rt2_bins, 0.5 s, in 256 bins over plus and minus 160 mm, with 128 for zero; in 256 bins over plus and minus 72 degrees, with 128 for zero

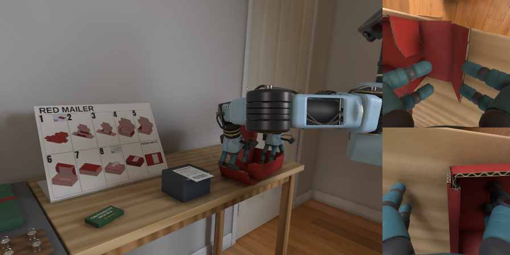R 424 -124 15, 0 -3 -100, 4 100 -3, 112, tips 19 -66 131, 19 67 131, -19 66 130, -19 -66 131. L 445 175 60, 1 -35 -94, 0 94 -35, 36, tips 19 27 111, 19 -25 111, -19 -25 111, -19 26 111. Base. Camera 10 989 361, 62 -77 -18, -77 -63 4

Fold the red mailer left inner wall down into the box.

0 128 128 128 128 128 128 0 128 128 128 128 128 128 128 128 128 128 128 128 128 153 119 121 128 128 137 128 134 132 128 121 133 128 121 132 128 134 132 128 128 128
